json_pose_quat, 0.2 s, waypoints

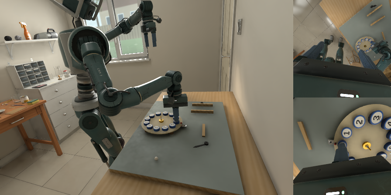R 362 -416 65, 0 -1 -100, -89 46 0, 0. L 409 -75 411, 0 0 -100, 0 -100 0, 110. Base. Camera 29 -1015 453, 29 89 -36, 93 -35 -13
{"right": {"position": [0.362, -0.416, 0.065], "rotation": [0.003, 0.519, -0.855, 0.003], "gripper": 0.000}, "left": {"position": [0.409, -0.075, 0.411], "rotation": [0.001, 1.000, 0.001, 0.001], "gripper": 0.110}, "base": [0.000, 0.000, 0.000]}

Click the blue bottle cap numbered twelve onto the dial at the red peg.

{"right": {"position": [0.372, -0.410, 0.089], "rotation": [0.003, 0.552, -0.834, 0.003]}, "left": {"position": [0.410, -0.076, 0.412], "rotation": [0.000, 1.000, 0.001, 0.000]}}
